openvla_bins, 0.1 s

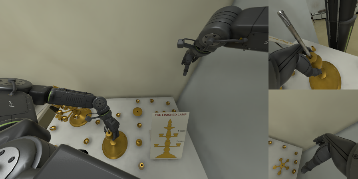R 238 -102 425, 0 70 72, 32 -68 66, 81, tips 13 -10 103, 18 89 104, 3 90 105, -11 90 102, -24 88 86. L -132 258 501, -19 86 47, -88 -36 30, 36, tips 13 -11 104, 20 -61 105, 5 -58 105, -9 -36 47, -18 -35 43. Base. Camera 1439, 0 -70 -72

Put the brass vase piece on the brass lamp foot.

128 128 128 128 128 128 255 128 128 128 128 128 128 128 128 128 128 128 128 128 128 128 128 139 139 128 128 128 65 128 128 128 128 128 128 128 128 128 128 128 128 128 128 128 128 128 128
